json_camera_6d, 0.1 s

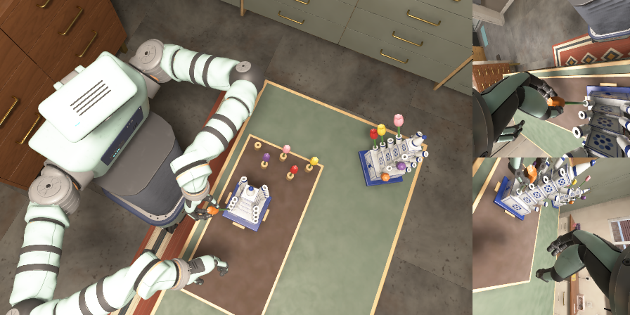R -64 292 850, 20 61 77, 88 -46 14, 41, tips 12 12 105, 18 66 106, 3 66 105. L -66 137 911, 61 37 70, 73 -59 -33, 17, tips 13 -24 105, 18 -55 105, 3 -53 105. Base. Camera 1102, 0 -29 -96
{"right": {"position": [-0.064, 0.292, 0.850], "rotation": [-0.438, -0.643, 0.629, 0.876, -0.463, 0.137], "gripper": 0.041, "thumb": [0.012, 0.012, 0.105], "index": [0.018, 0.066, 0.106], "middle": [0.003, 0.066, 0.105]}, "left": {"position": [-0.066, 0.137, 0.911], "rotation": [-0.297, -0.715, 0.633, 0.734, -0.595, -0.327], "gripper": 0.017, "thumb": [0.013, -0.024, 0.105], "index": [0.018, -0.055, 0.105], "middle": [0.003, -0.053, 0.105]}, "base": [0.000, 0.000, 0.000]}

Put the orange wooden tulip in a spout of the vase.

{"right": {"position": [-0.064, 0.292, 0.849], "rotation": [-0.438, -0.642, 0.629, 0.876, -0.463, 0.138], "gripper": 0.041, "thumb": [0.013, 0.012, 0.105], "index": [0.018, 0.066, 0.106], "middle": [0.003, 0.066, 0.105]}, "left": {"position": [-0.063, 0.139, 0.914], "rotation": [-0.308, -0.724, 0.617, 0.734, -0.594, -0.331], "gripper": 0.002, "thumb": [0.013, -0.031, 0.103], "index": [0.017, -0.051, 0.105], "middle": [0.003, -0.050, 0.104]}, "base": [0.000, 0.000, 0.000]}
